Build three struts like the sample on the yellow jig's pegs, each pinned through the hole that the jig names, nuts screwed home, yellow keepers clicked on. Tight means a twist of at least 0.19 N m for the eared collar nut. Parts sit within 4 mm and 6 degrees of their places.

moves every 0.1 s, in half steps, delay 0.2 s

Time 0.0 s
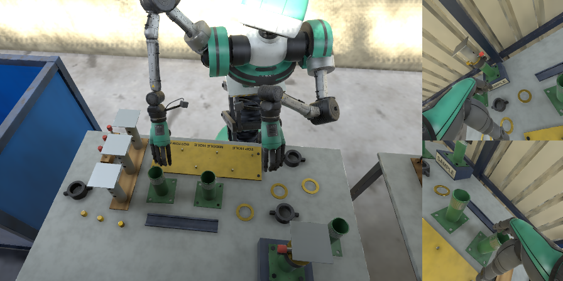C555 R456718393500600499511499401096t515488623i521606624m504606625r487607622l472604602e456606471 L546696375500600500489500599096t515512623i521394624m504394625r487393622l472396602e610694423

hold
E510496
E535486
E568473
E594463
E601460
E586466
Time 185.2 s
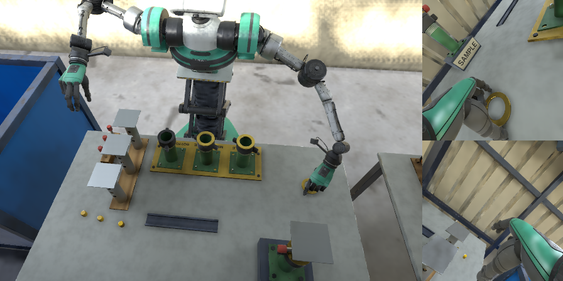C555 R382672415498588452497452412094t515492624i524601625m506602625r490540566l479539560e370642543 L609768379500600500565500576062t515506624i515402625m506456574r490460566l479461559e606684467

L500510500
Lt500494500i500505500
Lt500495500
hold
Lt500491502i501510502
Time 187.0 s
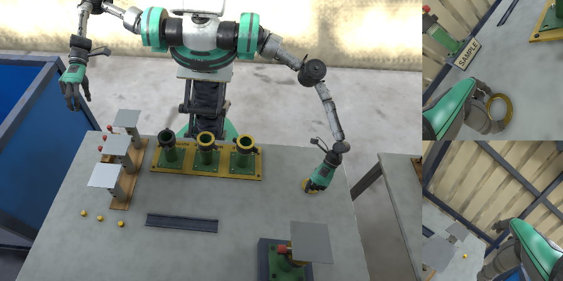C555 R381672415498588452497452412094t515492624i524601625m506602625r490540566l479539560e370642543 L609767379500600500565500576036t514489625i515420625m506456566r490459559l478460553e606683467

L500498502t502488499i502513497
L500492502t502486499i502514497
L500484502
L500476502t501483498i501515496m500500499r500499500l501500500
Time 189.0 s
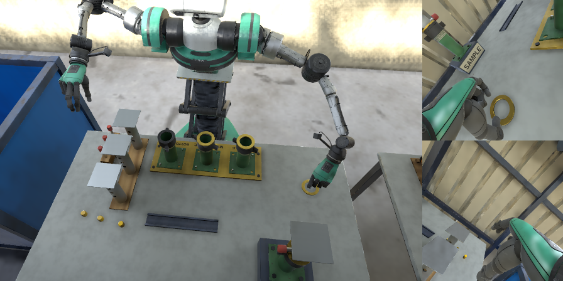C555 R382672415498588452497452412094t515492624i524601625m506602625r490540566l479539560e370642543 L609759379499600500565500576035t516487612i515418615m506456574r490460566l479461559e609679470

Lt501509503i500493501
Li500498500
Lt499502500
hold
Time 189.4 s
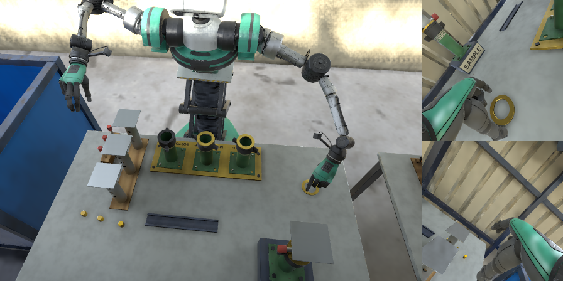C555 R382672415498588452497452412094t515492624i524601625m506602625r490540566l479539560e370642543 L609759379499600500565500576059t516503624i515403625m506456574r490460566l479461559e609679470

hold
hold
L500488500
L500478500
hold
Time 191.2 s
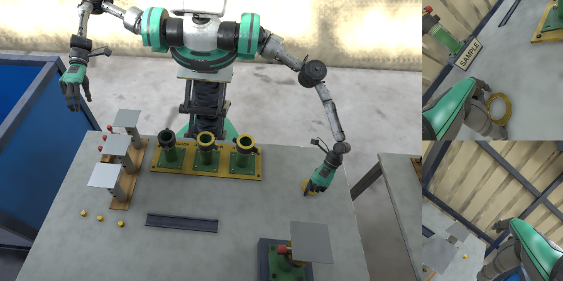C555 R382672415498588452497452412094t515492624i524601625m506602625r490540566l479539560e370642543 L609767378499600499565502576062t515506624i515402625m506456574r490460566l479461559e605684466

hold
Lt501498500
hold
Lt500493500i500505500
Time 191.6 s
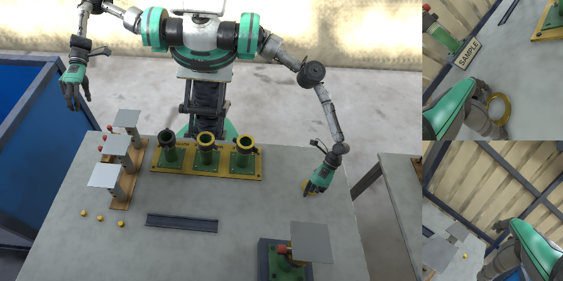C555 R382672415498588452497452412094t515492624i524601625m506602625r490540566l479539560e370642543 L609768378500600500565500576062t515506624i515402625m506456574r490460566l479461559e605685466

Lt501483502i501517502m500500499r500499499l500500499
Lt502466501i502533500m500500497r500500497l501500497
Lt502457497i503541496
Lt501470498i502527497m500500497r500500497
Lt501480499i501516499m500500497r500500497l501499497
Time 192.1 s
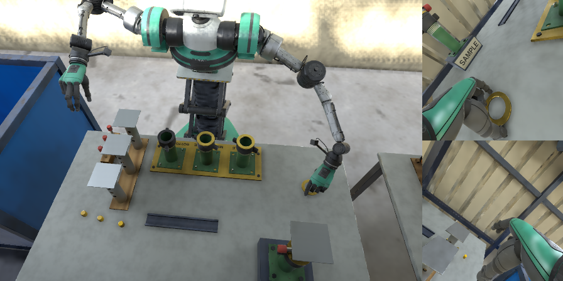C555 R382671415498588452497452412094t515492624i524601625m506602625r490540566l479539560e370642543 L609767378500600499564501577046t515496625i515415626m506456572r490460564l479461558e605684466

Lt501496500i500501500m500500497r500500497
Lt501507500i500491500m500500497r500500497
Lt501510499i500488499m500500497r500500497l500500498
Lt501507500i500492500m500500499r499498500l499500500
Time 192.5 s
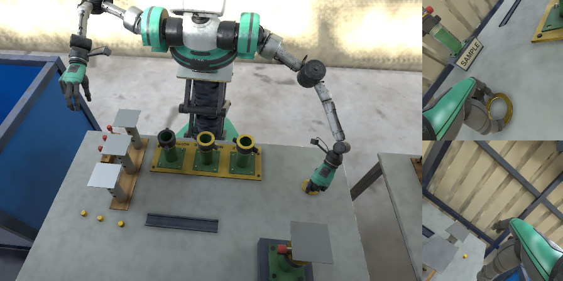C555 R382672416498588452497452412094t515492624i524601625m506602625r490540566l479539560e370642543 L609766378499600498564502577035t514488625i515421626m506456569r491460561l479460554e605684466

Lt501498500i500504499m500500501r499499501l500500501
Lt501495500i500510499m500500502l500500502
Lt501494500i500509498r500500501
hold
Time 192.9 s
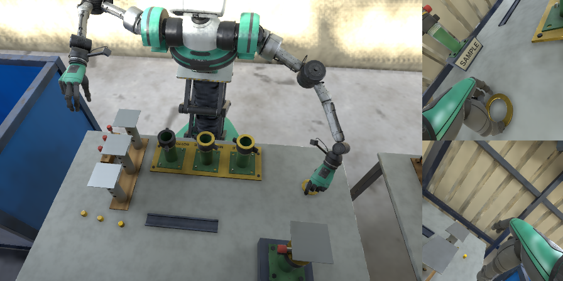C555 R381672415498588452497452412094t515492624i524601625m506602625r490540566l479539560e370642543 L609767377500600499564501576039t514490624i515416626m506456568r490459560l479460554e605684466

Lt501494500i500505498
Lt501493500i500506498
L500512502t502492500i501508499
L500508502t502491500i501509499
L500502502i501508499
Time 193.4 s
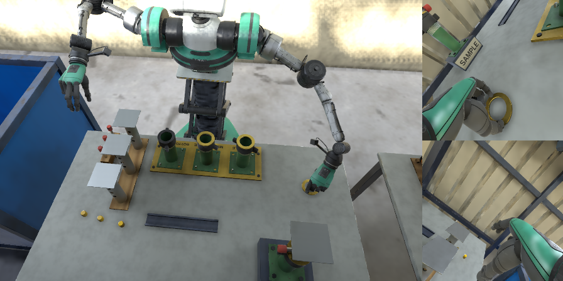C555 R382672415498588452497452412094t515492624i524601625m506602625r490540566l479539560e370642543 L609767378500600499564500576036t514489624i515419623m506456569r490459561l479460555e605684466

L498498502t501491500m500500499
L498490502r500500499
L498482500t501495499i500503499
L500476500t500496499i500502499l500500499
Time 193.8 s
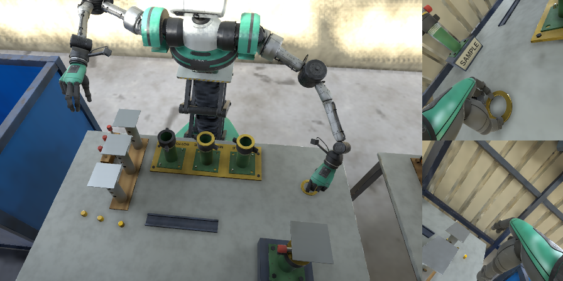C555 R382672415498588452497452412094t515492624i524601625m506602625r490540566l479539560e370642543 L609766378500600499565501576025t515481624i516427622m506456568r490459561l479460555e606683467

L500472500t500496499i500503499
L500470500t499517500i499486497m500500506r500501506l500501505
L500472500t499514495i499489493
L500482500t499512493i499491492
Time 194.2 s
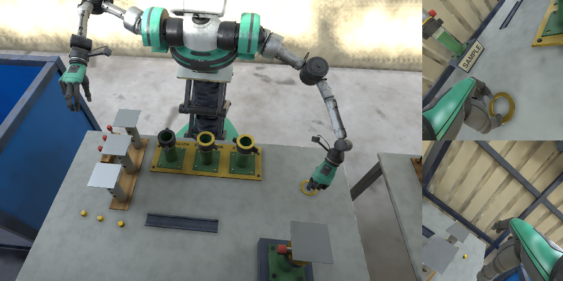C555 R382671415498588452497452412094t515492624i524601625m506602625r490540566l479539560e370642543 L609761378499600499565501576023t515479624i516427621m506456569r490460561l478460555e607681469

L500492500t500503493i500500492m500500502
Lt500498493i501503493
L500498500t501495491i501504495
Lt501494491i501504497
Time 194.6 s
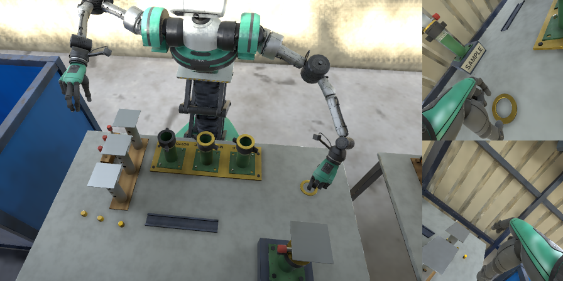C555 R382671415498588452497452412094t515492624i524601625m506602625r490540566l479539560e370642543 L609758378499600499565501576037t515491616i516420611m506457574r490460566l478461560e608680470

Lt501495493i501504499
Lt500496497i500505500
Lt499501501i499496502
Lt499508509i498489510
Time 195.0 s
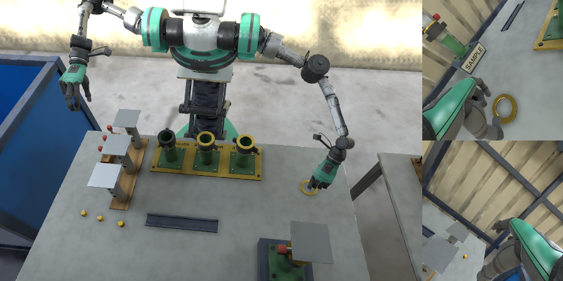C555 R382671415498588452497452412094t515492624i524601625m506602625r490540566l479539560e370642543 L609758378499600499565501576028t516484607i517425608m506457574r490460566l478461560e608680470

Lt500511515i499487517
Lt498516515i500484514
Lt499514509i500487507
Lt502510503
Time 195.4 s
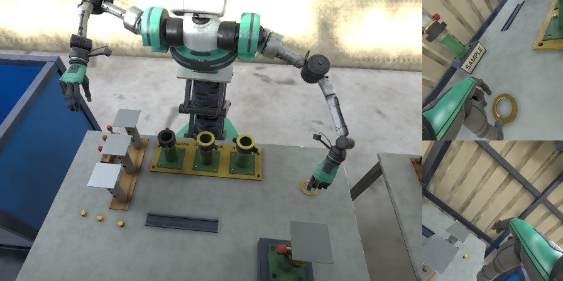C555 R382672415498588452497452412094t515492624i524601625m506602625r490540566l479539560e370642543 L609758378499600499565501576047t515495621i515410624m506457574r490460566l478461560e608680470

Lt501504500
hold
hold
hold
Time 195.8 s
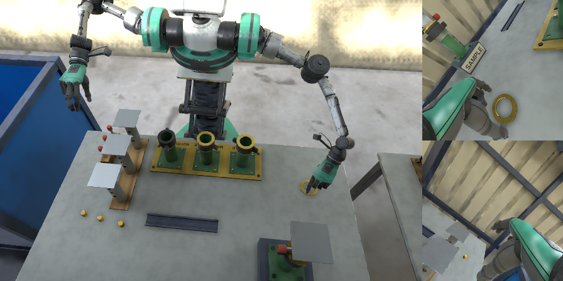C555 R382672415498588452497452412094t515492624i524601625m506602625r490540566l479539560e370642543 L609758378499600499565501576060t516504624i515402625m506457574r490460566l478461560e608680470

L500486500
L500476502
L503482506
L504500512
L503508510
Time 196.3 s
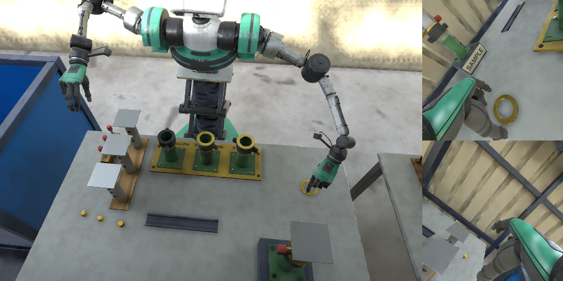C555 R382672415498588452497452412094t515492624i524601625m506602625r490540566l479539560e370642543 L609755378499600499565501576060t515504624i515402625m506457574r490460566l478461560e609678471

hold
L500500502
hold
hold
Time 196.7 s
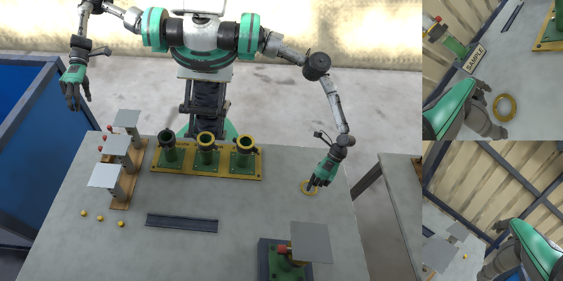C555 R382672415498588452497452412094t515492624i524601625m506602625r490540566l479539560e370642543 L610756379499600499565501576060t515504624i515402625m506457574r490460566l478461560e609678472

hold
L495512497
L493526493
L488538490
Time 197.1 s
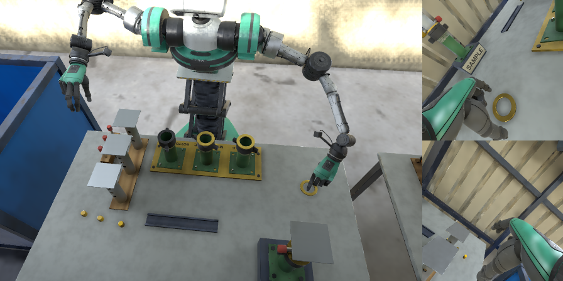C555 R382671415498588452497452412094t515492624i524601625m506602625r490540566l479539560e370642543 L609757379499600499565501576060t515504624i515402625m506457574r490460566l478461560e609678471

L488540490
L491536493
L497530496
L500526500
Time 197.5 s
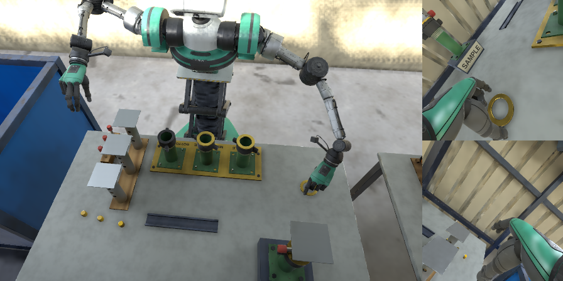C555 R382672415498588452497452412094t515492624i524601625m506602625r490540566l479539560e370642543 L607764377499600499565501576060t515504624i515402625m506457574r490460566l478461560e606683468

L500522500
L500512500
hold
Lt500499501
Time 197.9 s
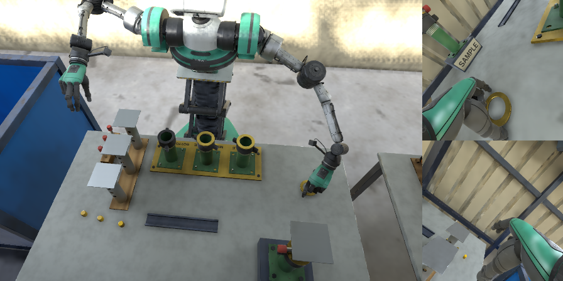C555 R382671415498588452497452412094t515492624i524601625m506602625r490540566l479539560e370642543 L607768377499600499565501576062t515506624i515402625m506457574r490460566l478461560e605685466

hold
Lt500498501
Lt500494500i501505500
Lt500495500
hold
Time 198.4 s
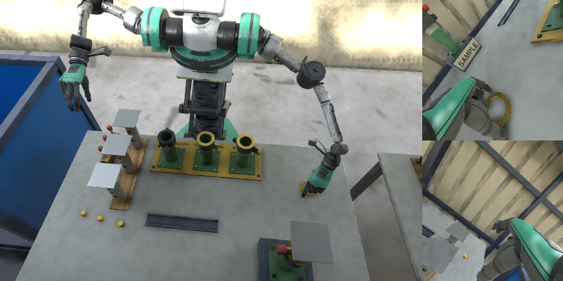C555 R382672415498588452497452412094t515492624i524601625m506602625r490540566l479539560e370642543 L607768377500600500565500576061t515505624i515402625m506457574r490460566l478461560e605685466

Lt500490501i500509501r500500499l501500499
Lt501475501i501524501m500500497r500500497l501500497
Lt501463499i502535498
Lt501471499i502525499m500500497r500500497
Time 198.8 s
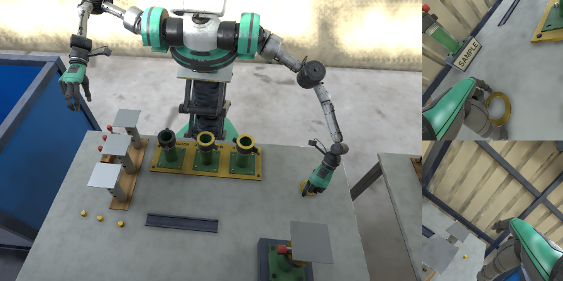C555 R382672415498588452497452412094t515492624i524601625m506602625r490540566l479539560e370642543 L607768377500600499564501576058t515504624i515406625m506457574r490460566l479461560e605685467

Lt501482500i501514499m500500497r500500497l501499497
Lt501493500i500504500m500500497r500500497
Lt500502500i499495500m500500497r500500497
Lm500500497r500499498l500499498
Li500498500m500500499r500499500l500499500
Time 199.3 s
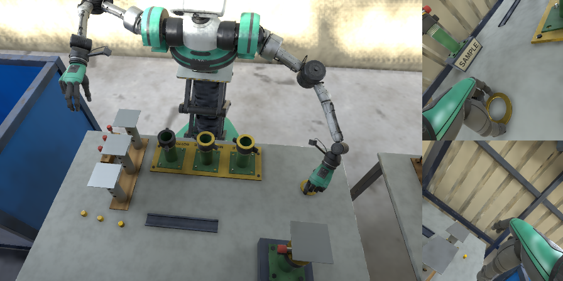C555 R382672415498588452497452412094t515492624i524601625m506602625r490540566l479539560e370642543 L607767377499600499564501576046t515496625i515415626m506456569r490460561l479460555e605685467

Lt500499500i500502500m500500501r500500501l500500501
Lt500499500
Lt500501500
Li501500500
Lt501502500i501499500
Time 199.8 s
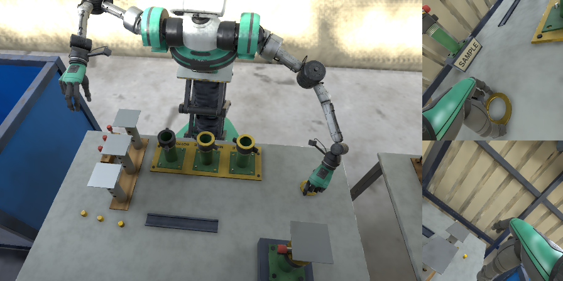C555 R382672415498588452497452412094t515492624i524601625m506602625r490540566l479539560e370642543 L607767377500600499564501576049t515498624i515412626m506456569r490460561l479460555e605685466

Lt501506500i501494500m500500501r500500501
Lt500508500i500490500m500500503r500500502l500500502
Lt500509499i500489499m500500504l500501503
Lt501508499i500495499m500500504r500500502
Lt501506499i500499499r500500502l500501502
hold
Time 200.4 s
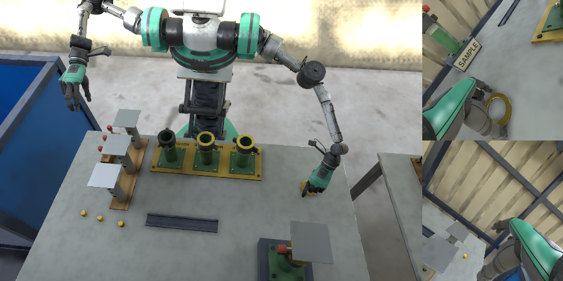C555 R382672415498588452497452412094t515492624i524601625m506602625r490540566l479539560e370642543 L607768377500600499565501576061t515504624i515401626m506457572r490460563l479460557e605685466

Lt501502500i500501500m500500501r500500502l500500501
hold
Lt501500500
Lt501499500
Lt500495500i500506500
Lt500494500
Lt500493501
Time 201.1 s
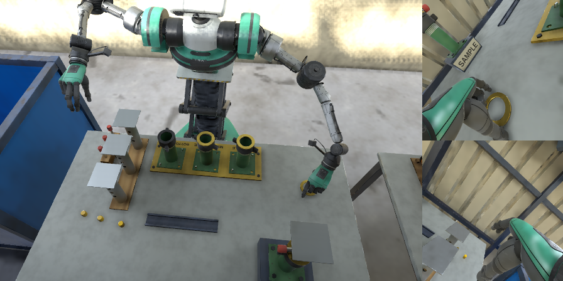C555 R382672415498588452497452412094t515492624i524601625m506602625r490540566l479539560e370642543 L607768377500600499565501576064t515508624i515401625m506457574r491460566l478461559e605685466

Lt500490502i500509502
Lt501475502i501523501m500500497r500499498l501500498
Lt501465500i502532499r500500497
Li502529498m500500497l501500497
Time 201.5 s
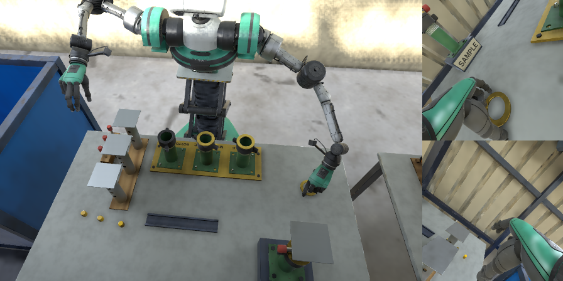C555 R382671415498588452497452412094t515492624i524601625m506602625r490540566l479539560e370642543 L607768377500600499564501576059t515505624i515406625m506457574r491460566l478461559e605685467

Lt501479499i501516498m500500497r499500497
Lt501490500i500507500m500500497r499500497l501500497
Lt501500500i500497500m500500497
Lt501503500i500494500m500500497r500500497l500500498
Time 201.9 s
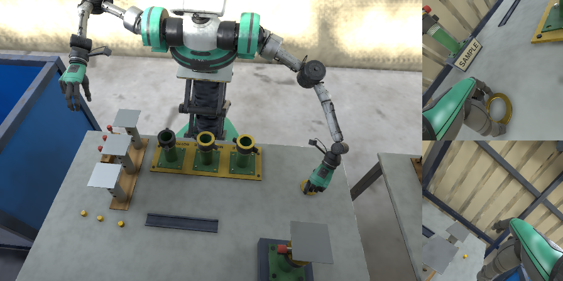C555 R382672415498588452497452412094t515492624i524601625m506602625r490540566l479539560e370642543 L607767377500600499564501576046t514497625i515416626m506456569r490460562l479461556e605685467

Li500496500m500500499r500499499l500499499
Lt501500500i500501500m500500501r500499500l500500501
Lt500499500i500503500r500500502
Lt500501500i500502500
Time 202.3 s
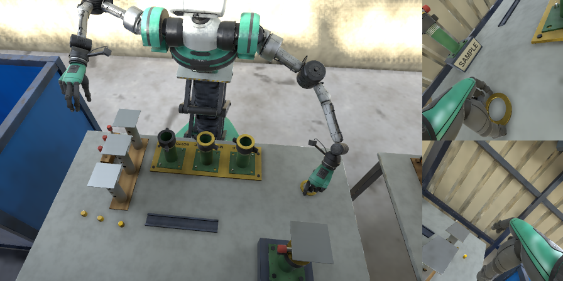C555 R382672415498588452497452412094t515492624i524601625m506602625r490540566l479539560e370642543 L607767377500600499565501576050t514499624i515412626m506457568r490460561l479461555e605685466

Li500501500
Lt500502500i500500501
Lt500506500i500494501m500500501
Lt501507500i500490500m500500503r500500502l500500502
Lt501507500i500488499m500500504r500500503
Lt501505500i501489498m500500504r500499503
Lt501501500i500497499m500500503r500500503l500500503
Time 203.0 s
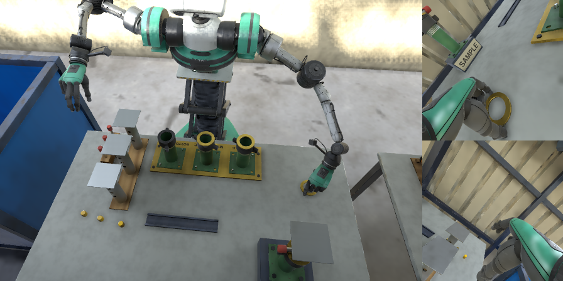C555 R382671415498588452497452412094t515492624i524601625m506602625r490540566l479539560e370642543 L607767377499600498565502576059t514505625i515406626m506457570r490460562l479461556e605685467

Lt501491502i500510502m500500501r500500501l500500502
Lt502475503i501526503m500500497r500500498l500500499
Lt502460500i502540500l501500497
Lm500500497r500500497l501499497
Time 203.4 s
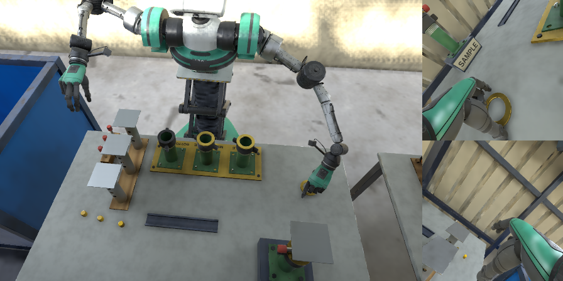C555 R382672415498588452497452412094t515492624i524601625m506602625r490540566l479539560e370642543 L607768377500600499565501576060t514505625i515403626m506457574r490460565l478461559e605685466

Lt502473499i502524498m500500497r500500497l501499498
Lt501483500i501514500m500500497l501499498
L498510500t502490500i501507500m500500497r500500497l500500498
L498508502t501496500i500501500m500500497r500499498l500500498
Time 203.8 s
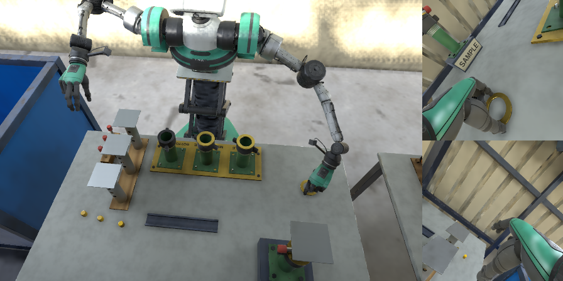C555 R382672415498588452497452412094t515492624i524601625m506602625r490540566l479539560e370642543 L607767377500600499564501576046t514496626i515415628m506456569r490460561l479460556e605685467

Lt501502500i500494499m500499499l500500499
Lm500500501r500499501l500500501
Lt501501500i500499500m500500503r499500502l500500502
Lt501499500i500501500r499500503
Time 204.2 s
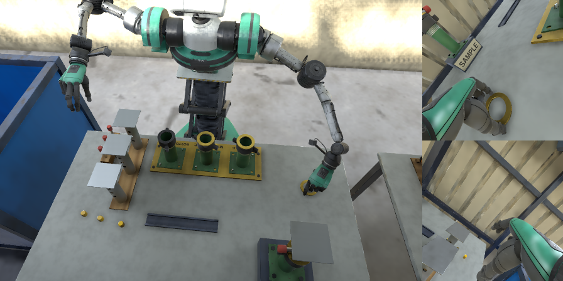C555 R382672415498588452497452412094t515492624i524601625m506602625r490540566l479539560e370642543 L607767377500600499565501576049t514497626i515411627m506456566r490459559l479460554e605685467

Lt501498500i500503500m500500502
Lt501496500i500503500r500500501
Lt501495500i500504500
hold
Lt501494500i500505500r500500499
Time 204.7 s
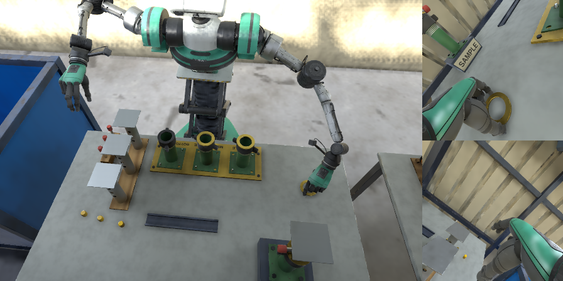C555 R382671415498588452497452412094t515492624i524601625m506602625r490540566l479539560e370642543 L607767377500600499565501576048t514497626i515412627m506456570r490459562l478460556e605685467

L500502500t501498500i501500500
L500498500r500500501l501500501
L500492500t501498500i500501500r500500501
L500486500m500500501
L500482500t501498500
L500480502t501497500i500503500
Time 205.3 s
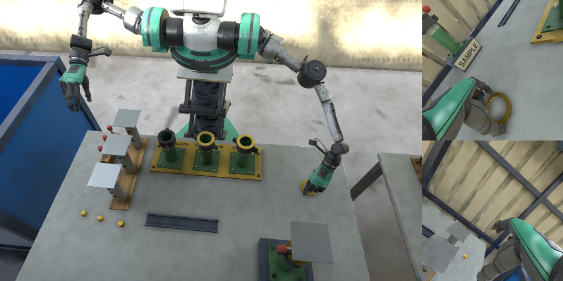C555 R382672415498588452497452412094t515492624i524601625m506602625r490540566l479539560e370642543 L607766377499600499565501576047t514496625i515412627m506456570r490459563l479460556e606684467

L500476502t501496500i501504500
L500474500t500502499i500497499m500500504r500500504l500501503
L498472500t500501496i500497496
L500480500t499500493i499498494
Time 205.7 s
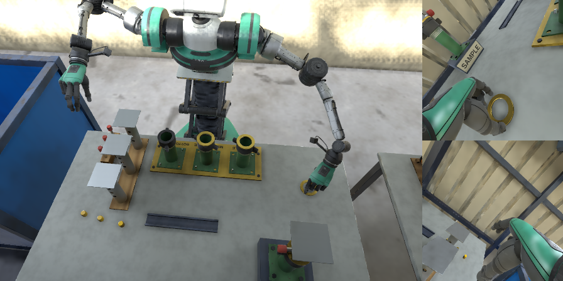C555 R382671415498588452497452412094t515492624i524601625m506602625r490540566l479539560e370642543 L607762377499600499565501576042t515493625i515415627m506456571r490459563l479460557e607682469

L500490500t500497492i500502492r500500501
L500498500t500497493i500503492
Lt500495491i500504493
Lt500495491i500505492
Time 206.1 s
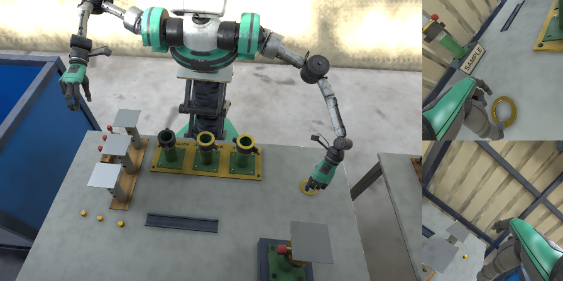C555 R382671415498588452497452412094t515492624i524601625m506602625r490540566l479539560e370642543 L607759377499600499565501576041t515491618i515415619m506456574r490459566l479461559e608680470

Lt500497497i500500501
Lt500504509i500489512
Lt499516515i500486513
Lt499517511i500487507
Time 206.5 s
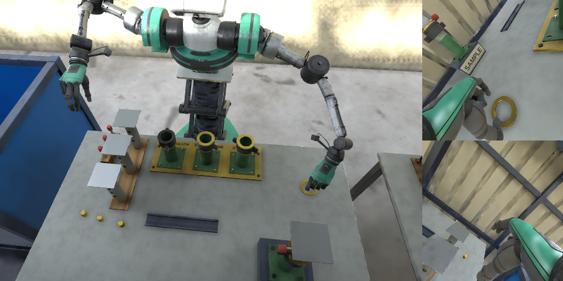C555 R382672415498588452497452412094t515492624i524601625m506602625r490540566l479539560e370642543 L607759377499600499565501576035t515487611i515418614m506456574r490459566l479461559e608680470

hold
Lt501505500
Lt501502500
Lt500501500
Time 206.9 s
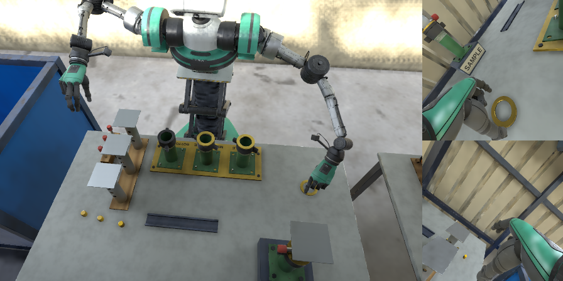C555 R382672415498588452497452412094t515492624i524601625m506602625r490540566l479539560e370642543 L607759377499600499565501576060t515504624i515402625m506456574r490459566l479461559e608680470

hold
hold
L500486500
L500474502
L509480507
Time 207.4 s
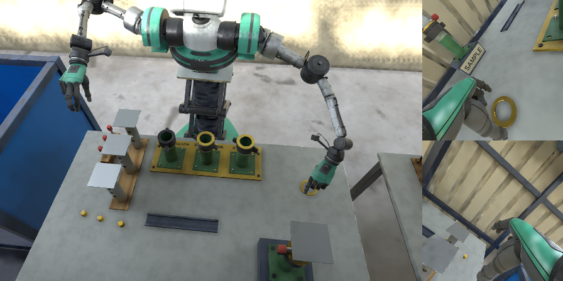C555 R382672415498588452497452412094t515492624i524601625m506602625r490540566l479539560e370642543 L607758377499600499565501576061t515505624i515402625m506456574r490459566l479461559e608680470

L516496514
L514506512
hold
L502500502
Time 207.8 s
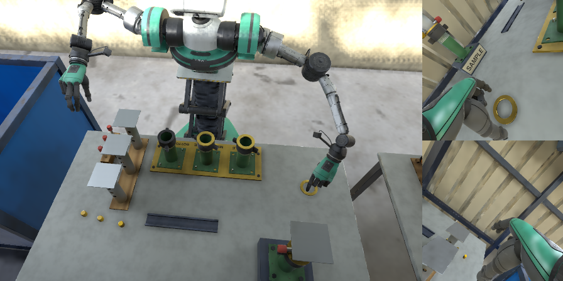C555 R382672415498588452497452412094t515492624i524601625m506602625r490540566l479539560e370642543 L609756379499600499565501576061t515505624i515402625m506456574r490459566l479461559e609679472

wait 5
L500500500
hold
hold
L496512499
L493526495
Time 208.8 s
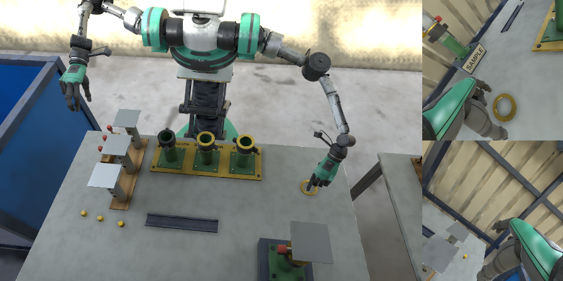C555 R382672415498588452497452412094t515492624i524601625m506602625r490540566l479539560e370642543 L610756379499600499565501576061t515505624i515402625m506456574r490459566l479461559e609679472

L489538492
L488540490
L493536493
L498530498
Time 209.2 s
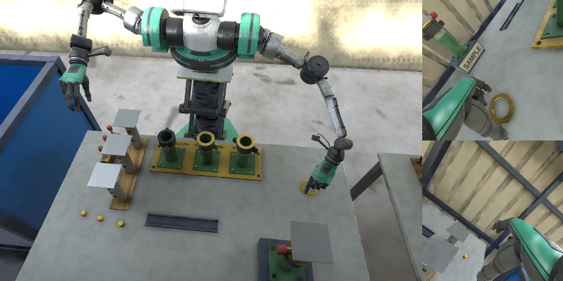C555 R382672415498588452497452412094t515492624i524601625m506602625r490540566l479539560e370642543 L608763378499600499565501576061t515505624i515402625m506456574r490459566l479461559e607683469

L498526500
L498522500
L500512500
Lt500498501
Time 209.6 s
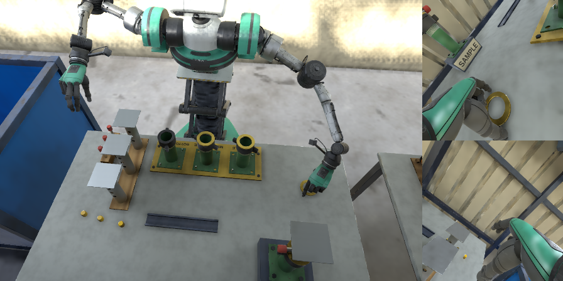C555 R382671415498588452497452412094t515492624i524601625m506602625r490540566l479539560e370642543 L607768377499600499565501576063t515506624i515402625m506456574r490459566l479461559e605685467

hold
hold
Lt500497500
Lt500494500i500505500
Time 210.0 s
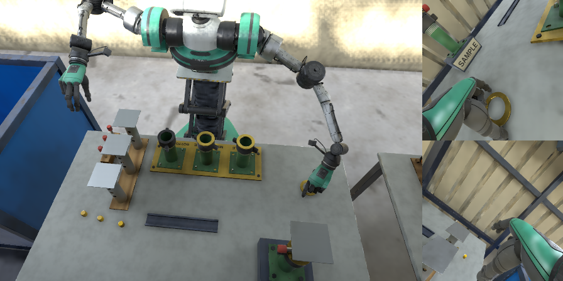C555 R382672415498588452497452412094t515492624i524601625m506602625r490540566l479539560e370642543 L607768377500600500565500576062t515506624i515401625m506456574r490459566l479461559e605686467

hold
Lt500491501i500508501
Lt501474501i502524501m500500497r500500497l500500498
Lt502460498i503537498l501500497
Lt501465499i502531498m500500497r500500497
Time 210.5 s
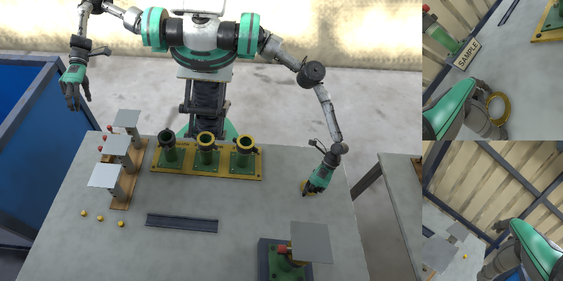C555 R382672415498588452497452412094t515492624i524601625m506602625r490540566l479539560e370642543 L608768377500600499564501576060t515505624i515405625m506456574r490459566l479461559e605685467

Lt501477498i501519498m500500497r500500497l501499497
Lt501487500i500509500m500500497r500500497
Lt501497500i500499500m500500497l500500498
Lt501501500i500495500m500500497r500500497l500500498
